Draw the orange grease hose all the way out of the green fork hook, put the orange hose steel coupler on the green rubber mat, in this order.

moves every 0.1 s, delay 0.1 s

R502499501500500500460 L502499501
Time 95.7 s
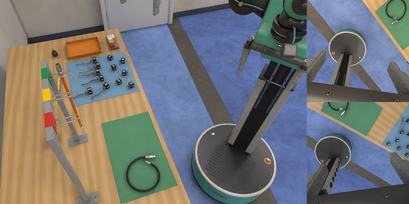C551 R491602423500600500415500552110e516560513 L571610359500600500415500553110e657572325

R502502500499501501460
R501508500498502503460
R500518499495504507463
R500528498492506510500
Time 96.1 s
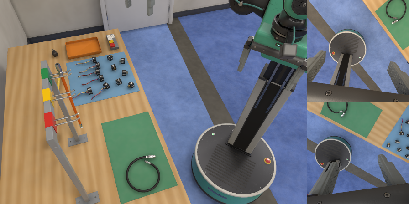C551 R491604423497600498416498554059e516562514 L571610359500600500415500553110e657572325

R499534497490507512500
R497536496490508513500
R494534495489508514500
R492532495489508514500
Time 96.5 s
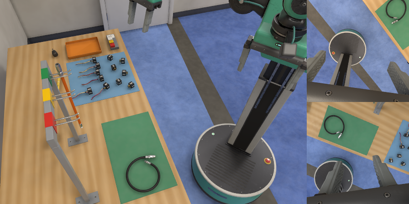C551 R489619421478596485424492564052e514572521 L571610359500600500415500553110e657572325

R489528494489509514500
R485525494489509514500
R481522493489508514500
R478520493489508514500
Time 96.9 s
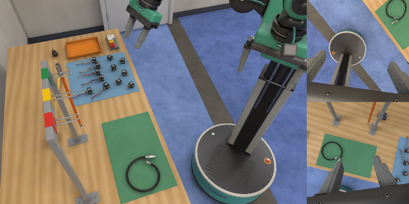C551 R482632419456586474435489575052e512582526 L571610359500600500415500553110e657572325

R474517493489508514500
R471514492489508514500
R468510492489509514500 L502499500
R465508492490509515500
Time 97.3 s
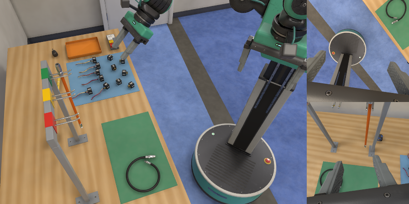C551 R470639415437570467446491584052e509590526 L571610359500600500415500553110e657572325

R460505491490509515500
R457502490489509514500
R456500491489509514500e489585486
R456499492490509514500e493583479
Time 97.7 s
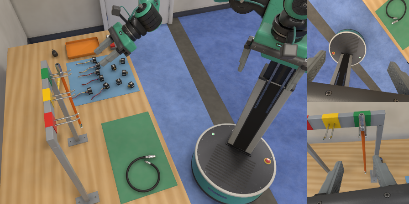C551 R452641410420550467459495591052e503609522 L571610359500600500415500553110e657572325

R464498493492507511500e497562480
R477497495495505508500
R489497499497503505500
R497498501
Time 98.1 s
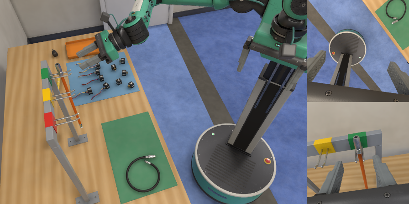C551 R438641407411535470467500595052e501634515 L571610359500600500415500553110e657572325

hold
R501499502
hold
hold
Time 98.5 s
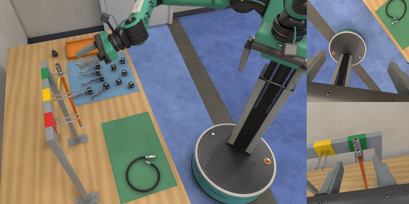C551 R438641407411534470468500595052e501636515 L571610359500600500415500553110e657572325

R502498501
R503497502
hold
hold
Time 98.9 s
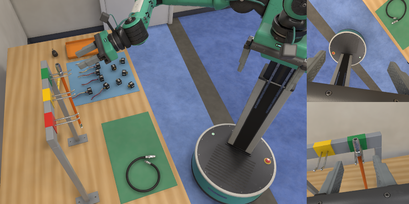C551 R438641407411534470468500595052e501635515 L571610359500600500415500553110e657572325

R502498501
hold
R501499500
R498499499
R494500498
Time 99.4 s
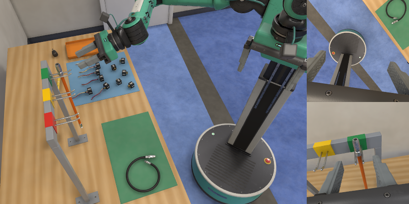C551 R438641407411534470468500595052e501635515 L571610359500600500415500553110e657572325

R488502495
R482503493
R479504492
R480505492
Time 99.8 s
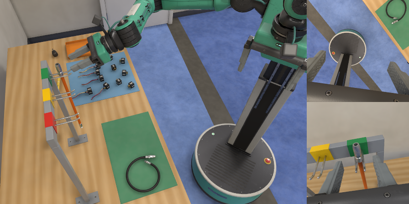C551 R431642405411534470468500595052e501640511 L571610359500600500415500553110e657572325

R482505493500500500500
R485505495
R489503496
R494501498
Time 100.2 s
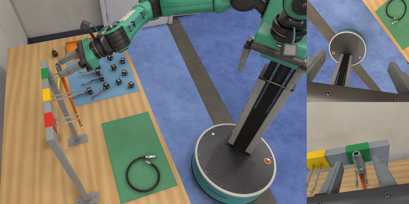C551 R422645401411535470468500595052e500646505 L571610359500600500415500553110e657572325

hold
R501499500
R502499501500500500460
R502498501500500500460
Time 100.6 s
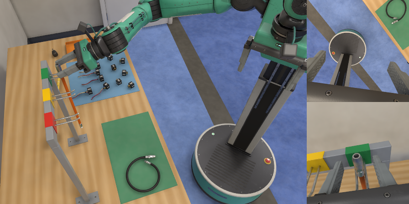C551 R421646401411534470468500595051e500647503 L571610359500600500415500553110e657572325

R502498501500500500460
R502498500500500500480
hold
hold
hold
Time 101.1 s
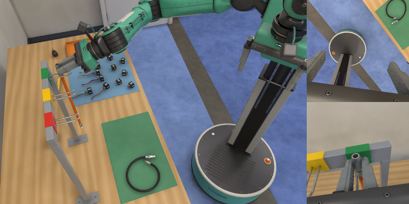C551 R421645401411535470468500595014e500647503 L571610359500600500415500553110e657572325

R502495501
R503490501
R506484503
R513483505
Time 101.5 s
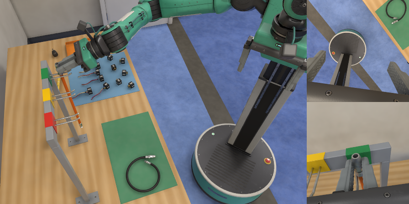C551 R421644401411535470468500595014e500647503 L571610359500600500415500553110e657572325

R522488508
R529494510e502487516
R533497512e503485518
R532498511e503485517
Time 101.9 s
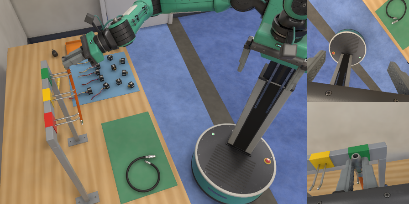C551 R429640404411535470468500595014e500642508 L571610359500600500415500553110e657572325

R529499510e502484513
R524498508
R517498506
R511499504
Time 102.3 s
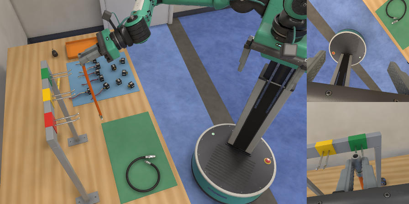C551 R441639407411535470468500595014e501634515 L571610359500600500415500553110e657572325

R507499503
hold
hold
hold
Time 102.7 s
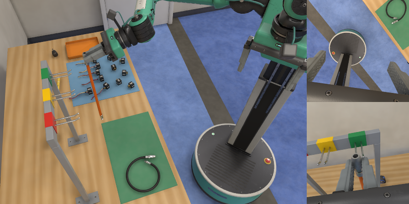C551 R443639408411535470468500595014e501631517 L571610359500600500415500553110e657572325

hold
hold
hold
hold
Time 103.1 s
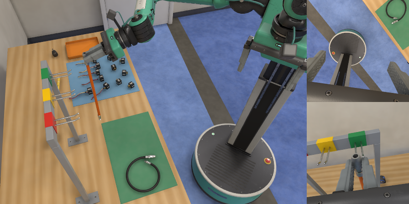C551 R443640408411535470468500595014e501631517 L571610359500600500415500553110e657572325

hold
hold
hold
hold
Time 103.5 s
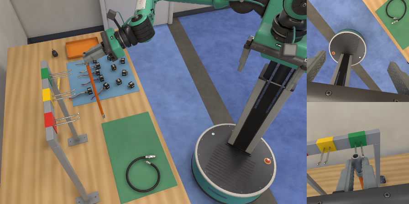C551 R443640408411535470468500595014e501631517 L571610359500600500415500553110e657572325

hold
hold
hold
hold
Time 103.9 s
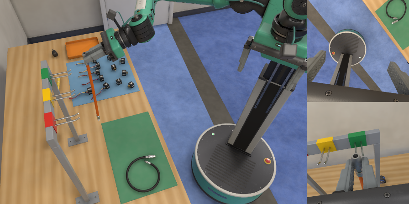C551 R443640408411535470468500595014e501631517 L571610359500600500415500553110e657572325

R502500501499502500500
R502502500498504498500
R503506499496506495500
R504510499495508493500
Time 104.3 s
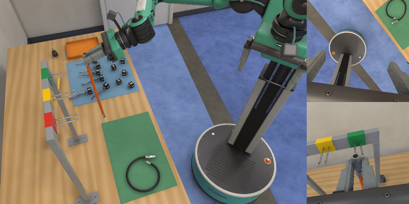C551 R443640408411536472471502596014e501634515 L571610359500600500415500553110e657572325

R505514498494511491500
R506516497493513490500
R506517496492513489500
R506517497492513489500
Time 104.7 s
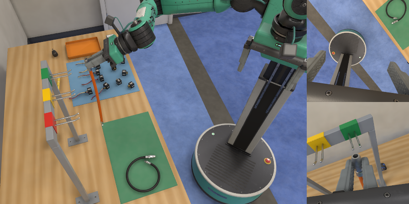C551 R444646408413545482487513598014e501647506 L571610359500600500415500553110e657572325

R506516497493513489500
R506516498493514489500
R506516497492514489500e502518475
R506517497492513489500
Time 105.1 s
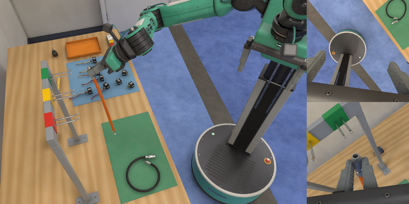C551 R446655406419558493510525596014e502658495 L571610359500600500415500553110e657572325

R507517497492513489500
R507516497493514489500
R507516496493514489500
R507516495492513489500
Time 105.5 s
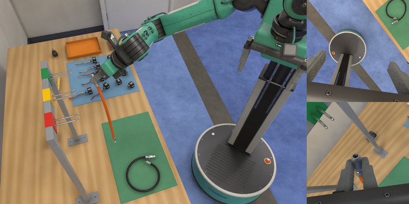C551 R448663405430571501533532589014e503665486 L571610359500600500415500553110e657572325

R507517496492513489500
R507516496493513489500
R507516496493513489500
R507515496492513489500
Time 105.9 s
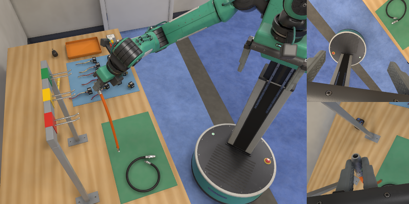C551 R450671403443582505556534576014e506671477 L571610359500600500415500553110e657572325

R507516495492514489500
R508516495492514489500e507509483
R508516495492513490500
R507515495492513490500
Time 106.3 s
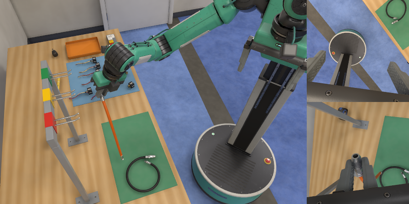C551 R452678400459591505575530559014e510676469 L571610359500600500415500553110e657572325

R508515494493513489500
R507515494493513489500e507506485
R507515494492513489500e506505489
R507515495492513489500e506506489
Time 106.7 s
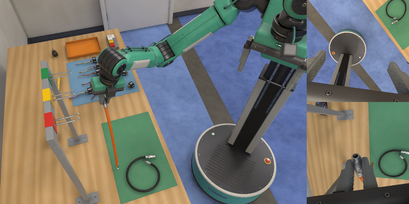C551 R455686398475597501589522539014e513680463 L571610359500600500415500553110e657572325

R507516495492513489500e506506491
R507518496492513489500e503503501
R506525504491513490500e501504516
R505533513491511490500e506510523
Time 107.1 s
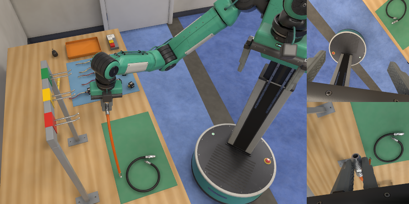C551 R457694395491599493598510519014e516682462 L571610359500600500415500553110e657572325

R503539523492507493500e513515526
R502541529494504497500e517517528 L502499501
R501542532495502499500
R500542532496501499500
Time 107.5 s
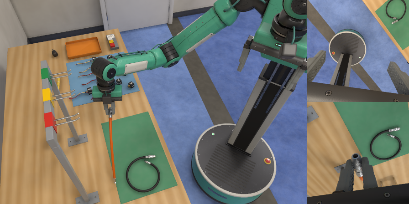C551 R457710404500598482600501506014e521688474 L571610359500600500415500553110e657572325

R500544531497500500500
R500546528497500500500
R500547525497500500500
R500548522
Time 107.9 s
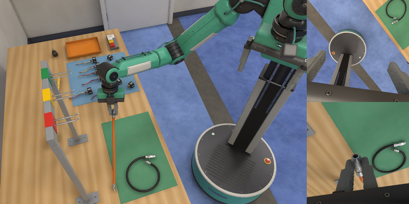C551 R457730417501597477600500506014e529694485 L571610359500600500415500553110e657572325

R500550518499500501500
R500551516499500501500
R501551512e505504498
R501551509
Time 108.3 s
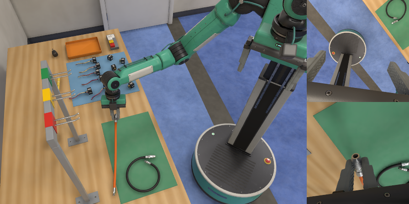C551 R456752425501597474600500506014e535698488 L571610359500600500416500553110e657572325

R501546508
R501538506
R501525504
R501514502
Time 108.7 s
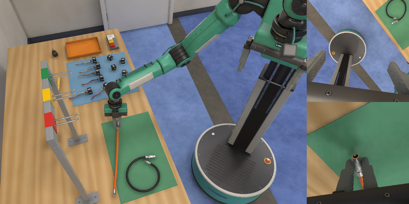C551 R456773429501597474600500506014e536699485 L571610359500600500415500553110e657572325

R502506501
hold
hold
hold
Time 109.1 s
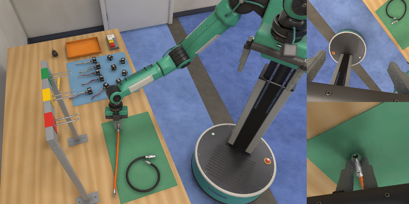C551 R456777429501597474600501506014e536699483 L571610359500600500415500553110e657572325

hold
hold
R501498500
hold
R501498500
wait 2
R501499500
R501501500
R501503500
R501504500
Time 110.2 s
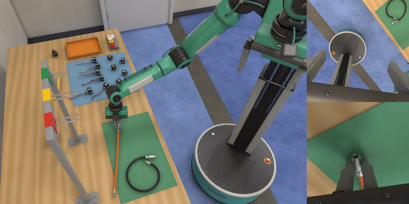C551 R456778429501597474600501505014e536699483 L571610359500600500415500553110e657572325

R501504500
R501504500
R501498500
hold
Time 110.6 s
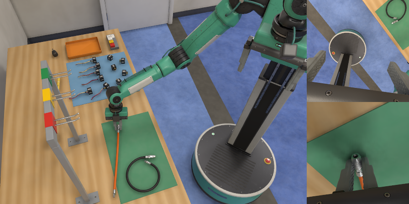C551 R456780429501597474600500506014e536699482 L571610359500600500415500553110e657572325

hold
hold
hold
hold
